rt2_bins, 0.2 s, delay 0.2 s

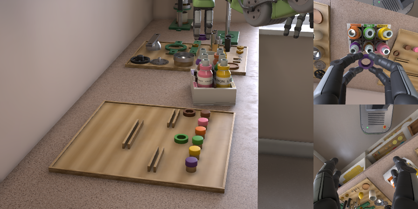R 356 -157 219, 0 0 -100, 0 100 0, 126, tips 18 -74 147, 18 74 147, -18 74 147, -18 -74 147. L 566 102 203, 0 1 -100, -75 66 1, 11, tips 19 13 144, 18 -14 145, -18 -13 145, -18 15 146. Base. Camera -437 1155 591, 70 -60 -40, -65 -76 0

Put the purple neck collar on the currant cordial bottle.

0 128 128 128 128 128 128 0 128 128 128 128 128 128 128 128 128 128 128 128 131 124 114 128 128 128 254 128 129 128 128 128 128 128 128 128 128 127 127 128 128 128
